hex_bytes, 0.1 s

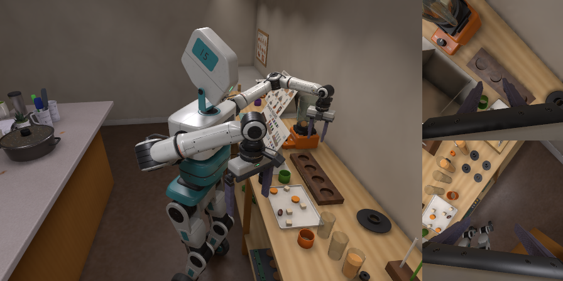R 101 571 588, 0 100 0, -83 0 -56, 128. L 545 722 1213, -1 100 1, 83 1 -56, 57. Base. Camera 932, -1 51 86, 100 2 0

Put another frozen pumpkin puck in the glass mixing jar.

80080080080080080000070682B8917FE7FD7BE8DB800800800
